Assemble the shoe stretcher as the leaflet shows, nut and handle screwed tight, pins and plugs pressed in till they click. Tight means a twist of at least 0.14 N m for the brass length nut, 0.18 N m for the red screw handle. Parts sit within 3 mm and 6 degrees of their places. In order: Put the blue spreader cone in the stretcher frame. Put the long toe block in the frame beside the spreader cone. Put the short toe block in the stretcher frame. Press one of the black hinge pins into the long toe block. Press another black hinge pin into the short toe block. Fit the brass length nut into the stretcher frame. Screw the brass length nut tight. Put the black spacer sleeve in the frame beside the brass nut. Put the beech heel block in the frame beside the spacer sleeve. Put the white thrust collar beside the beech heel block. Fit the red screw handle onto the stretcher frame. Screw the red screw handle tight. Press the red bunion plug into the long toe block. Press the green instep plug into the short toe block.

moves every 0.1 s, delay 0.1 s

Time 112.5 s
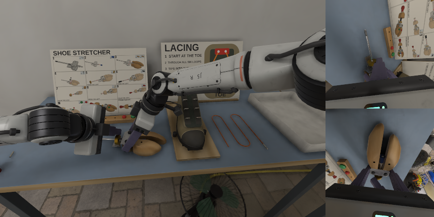C536 R469603340450587503495500400068e554517291 L459597347519572567504432573000e378541272 E504536

L503515515
L502513511
L500510503
L500506495
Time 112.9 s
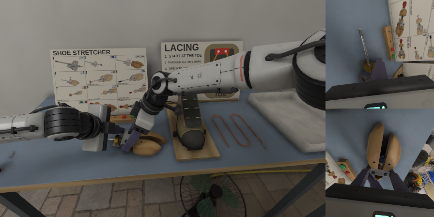C536 R469603340450587503495500400068e554517291 L460602353519572566504432573000e381543275 E504536

L499499489
L498494484
L497489483
L496487485
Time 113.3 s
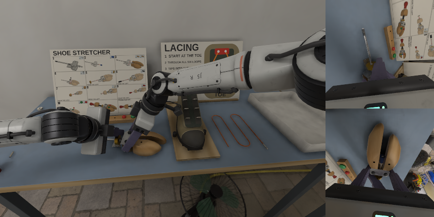C536 R469603340450587503495500400068e554517291 L460602349519572567504432573000e379543274 E504536

L497490492
L499494503
L502502512
L503511516
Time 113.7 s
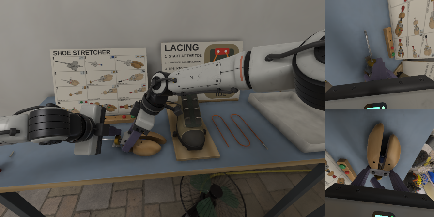C536 R469603340450587503495500400068e554517291 L459597347518572567504432573000e378541272 E504536

L502514514
L502512510
L501509503
L500507496
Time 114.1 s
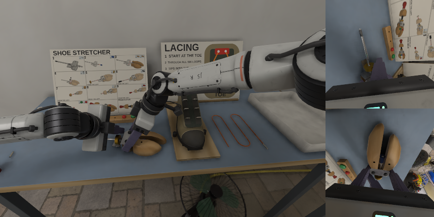C536 R469603340450587503495500400068e554517291 L460602352518572566504432573000e381543275 E504536

L499498490e496496496
L498493484
L497488483
L497488484
